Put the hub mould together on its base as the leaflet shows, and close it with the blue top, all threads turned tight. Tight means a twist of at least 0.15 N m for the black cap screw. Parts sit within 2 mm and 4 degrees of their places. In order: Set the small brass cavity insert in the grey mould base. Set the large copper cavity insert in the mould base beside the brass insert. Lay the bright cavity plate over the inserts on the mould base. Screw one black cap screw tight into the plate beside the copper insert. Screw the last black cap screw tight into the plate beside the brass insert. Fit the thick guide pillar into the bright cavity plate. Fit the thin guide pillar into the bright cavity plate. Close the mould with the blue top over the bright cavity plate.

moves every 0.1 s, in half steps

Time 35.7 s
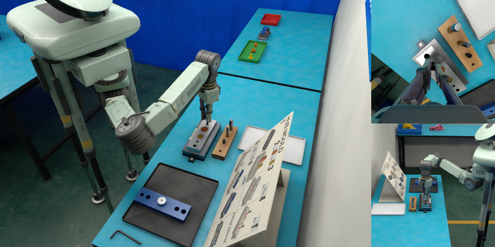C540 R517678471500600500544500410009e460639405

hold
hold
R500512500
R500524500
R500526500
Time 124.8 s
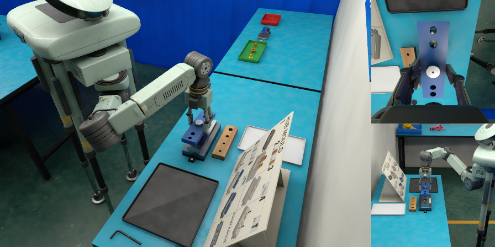C540 R509670454500600500410500543056e438630401

R518506541
R509502517
R502494504
hold
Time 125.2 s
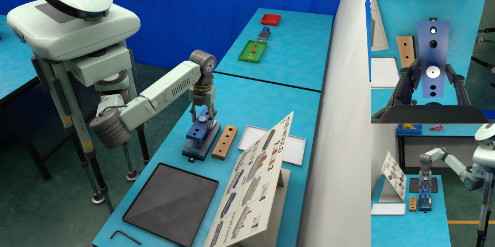C540 R511672459500600500409500541056e444630403

hold
hold
hold
R500496500
R499500502
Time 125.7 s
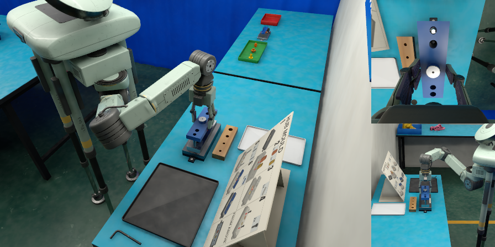C540 R511672459500600500409500541056e443630403

R497502501
R497500501
R500500500
R500500500
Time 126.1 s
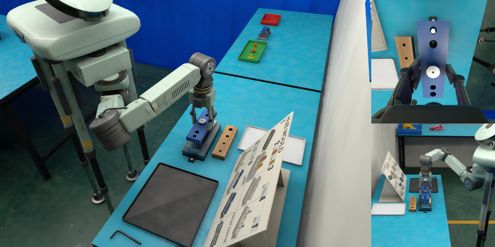C540 R511674459500600500409500541056e443631402

hold
hold
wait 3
R497490501
hold
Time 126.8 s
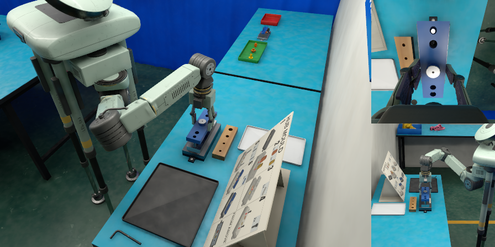C540 R511675459500600500409500541056e443631402

hold
hold
R500502500
R499514502
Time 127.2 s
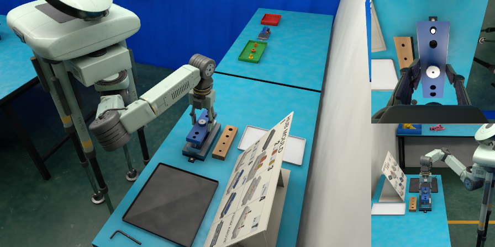C540 R511676459500600500409500541056e443631402

R499522502
R500520500
R500514500
R498506499
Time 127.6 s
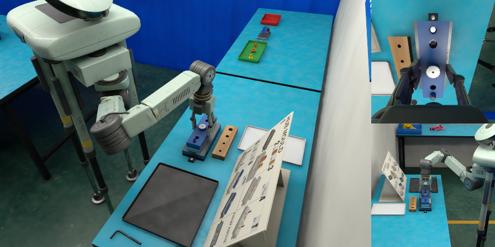C540 R511682459500600500409500541056e443634401

R497498501
hold
hold
R500502500500500500513
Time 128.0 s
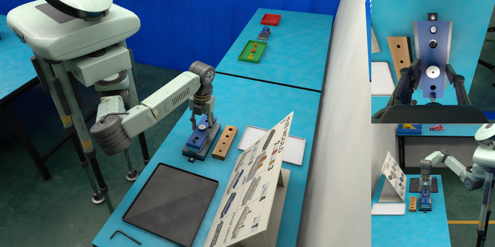C540 R511682459500600500409500541056e443634401

hold
hold
hold
hold
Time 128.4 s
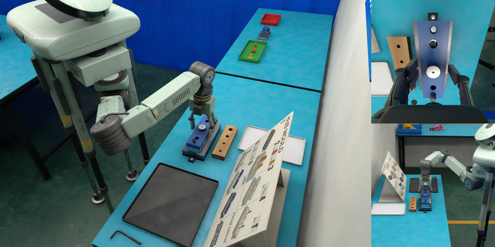C540 R511682459500600500409500541069e443635401

hold
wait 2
R500482500
R500458500
R497432501
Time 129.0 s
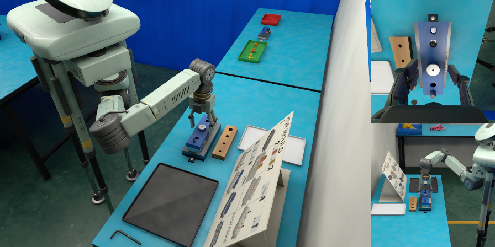C540 R511679459500600500409500541069e443633401

R492414505
R480408509
R468414514
R470436512
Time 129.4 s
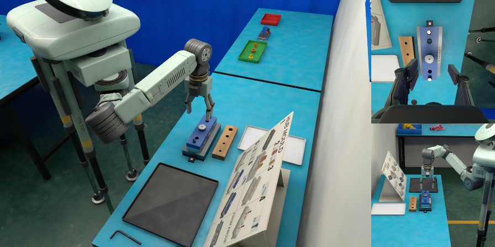C540 R508663460500600500409500541069e441625404

R476456509
R488480504
R496494502
hold
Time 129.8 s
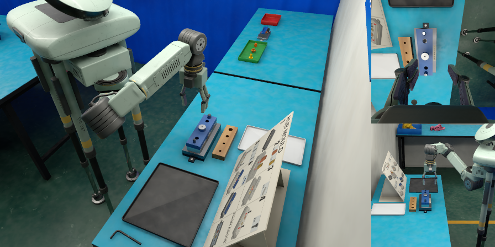C540 R504655462500600500409500541069e440622405

hold
hold
hold
hold
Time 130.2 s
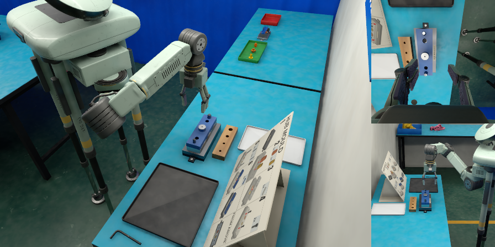C540 R504655462500600500409500541069e440622405

hold
hold
hold
hold
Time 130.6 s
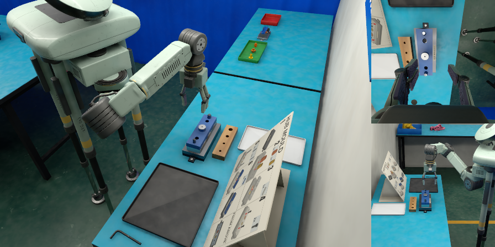C540 R504655462500600500409500541069e440622405

done
